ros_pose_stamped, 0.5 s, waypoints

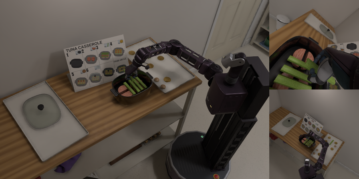R 589 -239 118, -11 -2 -99, 96 25 -12, 10, tips 14 22 91, 15 52 93, 6 37 53, -9 36 47, -18 35 43. Base. Camera 821 983 1398, -14 -65 -74, -99 14 6
pose: {position: {x: 0.5887, y: -0.2393, z: 0.1183}, orientation: {x: -0.610, y: -0.790, z: 0.045, w: 0.038}}
gripper: {position: 0.0096}
thumb: {thumb_x: 0.0136, thumb_y: 0.0222, thumb_z: 0.0910}
index: {index_x: 0.0148, index_y: 0.0515, index_z: 0.0926}
middle: {middle_x: 0.0056, middle_y: 0.0373, middle_z: 0.0529}
ring: {ring_x: -0.0086, ring_y: 0.0359, ring_z: 0.0473}
little: {little_x: -0.0183, little_y: 0.0352, little_z: 0.0428}
base: {forward: 0.0000, left: 0.0000, turn_left: 0.000}

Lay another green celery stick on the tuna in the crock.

pose: {position: {x: 0.6100, y: -0.1779, z: 0.1069}, orientation: {x: -0.559, y: -0.827, z: 0.048, w: 0.039}}
gripper: {position: 0.0000}
thumb: {thumb_x: 0.0119, thumb_y: 0.0261, thumb_z: 0.0880}
index: {index_x: 0.0169, index_y: 0.0404, index_z: 0.0865}
middle: {middle_x: 0.0056, middle_y: 0.0374, middle_z: 0.0529}
ring: {ring_x: -0.0088, ring_y: 0.0353, ring_z: 0.0470}
little: {little_x: -0.0178, little_y: 0.0344, little_z: 0.0433}
